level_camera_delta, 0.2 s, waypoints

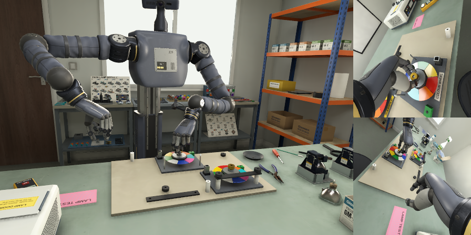R -252 256 712, 0 100 0, 99 0 15, 14, tips 15 27 124, 15 68 125, 6 44 74, -10 40 66, -21 39 60. L 26 368 895, 0 100 0, 51 0 86, 16, tips 17 -31 124, 24 -63 125, 6 -62 125, -10 -43 56, -22 -42 51. Base. Camera 444, 1 24 97, 100 -3 0

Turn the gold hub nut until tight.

R500500500500500500499t500501500i500500500m500499499r500500500l500500500 L499500500500507500485t497483495i498508498m500507497r500501500l500500500 B500500500
